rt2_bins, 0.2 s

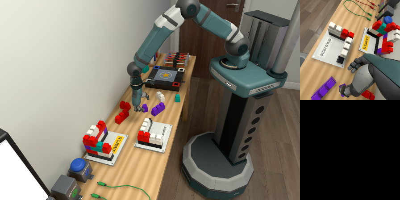R 544 -75 130, -51 -31 -80, 69 41 -60, 52, tips 15 14 124, 21 81 125, 4 81 125. Base. Camera 765 744 845, -23 -74 -63, -94 34 -6

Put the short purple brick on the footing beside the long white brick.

0 122 105 127 128 129 198 117 128 128 128 128 128 128 128 128 128 128 128 128
